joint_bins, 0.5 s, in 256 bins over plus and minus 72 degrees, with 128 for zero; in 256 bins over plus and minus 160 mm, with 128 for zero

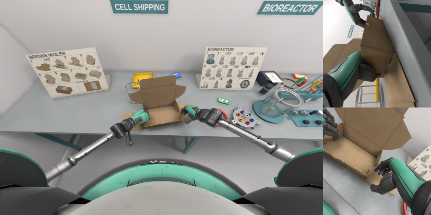R joints 11 51 -47 112 20 -42 45, 403 -144 58, 3 16 -99, 96 26 7, 41, tips 15 18 124, 21 75 126, 4 72 125, -12 75 122, -28 73 110. L joints 2 38 -43 94 -2 0 -21, 447 107 32, 79 -1 -62, -18 95 -24, 0, tips 14 -38 124, 17 -51 125, 7 -45 62, -10 -43 56, -22 -42 51. Torso joints 372. Base. Head 0 54. Camera 78 -1 639, 57 0 -82, 0 -100 0

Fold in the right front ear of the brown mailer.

129 118 126 128 120 120 130 55 128 132 128 128 123 128 128 125 128 128 123 128 128 126 128 123 123 135 125 123 135 122 1 128 128 128 128 128 128 128 128 128 128 128 128 128 128 128 128 128 128 128 128 128
